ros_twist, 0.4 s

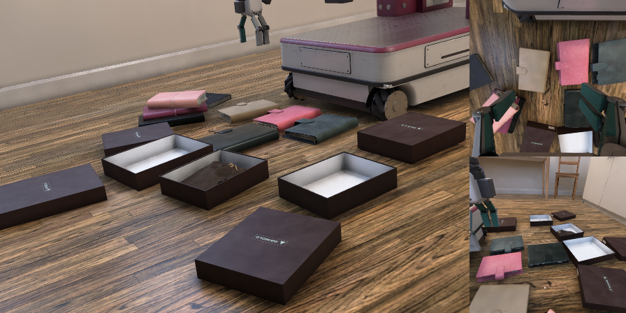R 567 -150 262, 0 0 -100, 0 100 0, 107. Camera 1501 1328 522, -45 -82 -35, -85 52 -12

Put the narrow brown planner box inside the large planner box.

twist: {linear: {x: 0.061, y: 0.198, z: -0.044}, angular: {x: 0.01, y: -0.12, z: 0.01}}
gripper: {position: 0.087}
